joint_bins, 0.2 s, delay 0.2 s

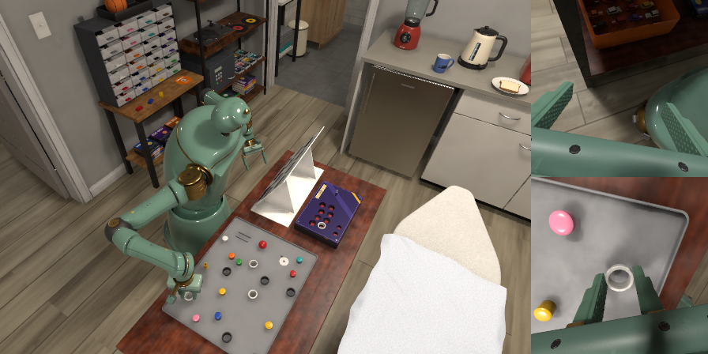R joints 122 122 -92 117 -132 118 -150, 312 -574 752, -1 -1 -100, -96 -27 1, 33. L joints -63 28 32 129 110 -39 -79, 209 352 558, 49 -42 -77, -65 -76 0, 110. Torso joints 79. Base. Camera 740 -1016 1930, -23 67 -71, 93 35 3

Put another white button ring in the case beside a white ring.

121 127 141 126 130 136 124 0 128 128 128 128 128 128 128 255 128 128 128 128
